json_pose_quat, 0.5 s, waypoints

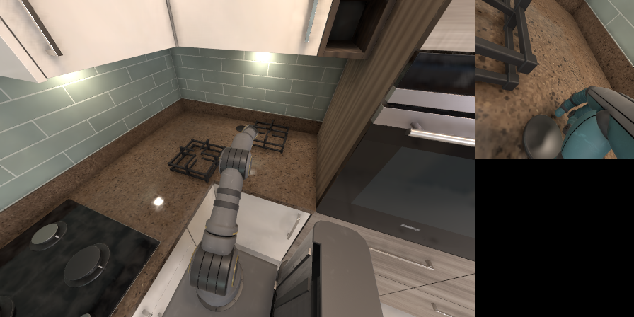R 220 -589 14, 0 0 -100, 71 -71 0, 46, tips 13 -1 102, 13 79 103, 5 37 62. Base. Head -69 43. Camera -32 80 620, 26 -68 -68, -94 -35 0
{"arm": {"position": [0.220, -0.589, 0.014], "rotation": [0.001, -0.924, -0.382, -0.002], "gripper": 0.046, "thumb": [0.013, -0.001, 0.102], "index": [0.013, 0.079, 0.103], "middle": [0.005, 0.037, 0.062]}, "base": [0.000, 0.000, 0.000], "head": [-1.209, 0.750]}

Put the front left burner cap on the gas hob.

{"arm": {"position": [0.220, -0.589, 0.003], "gripper": 0.041, "thumb": [0.012, 0.004, 0.097], "index": [0.013, 0.074, 0.097]}, "head": [-1.206, 0.750]}
